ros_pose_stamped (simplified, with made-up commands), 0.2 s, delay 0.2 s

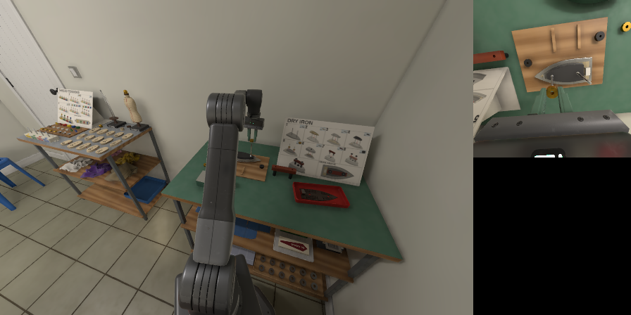R 632 -327 159, 0 0 -100, 57 82 0, 22. Camera -84 -26 603, 77 -23 -60, -28 -96 0
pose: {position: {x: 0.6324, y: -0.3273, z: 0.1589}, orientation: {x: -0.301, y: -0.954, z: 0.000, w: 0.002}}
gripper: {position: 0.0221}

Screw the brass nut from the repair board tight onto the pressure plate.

pose: {position: {x: 0.6323, y: -0.3269, z: 0.1506}, orientation: {x: -0.302, y: -0.953, z: -0.001, w: 0.002}}
gripper: {position: 0.0000}
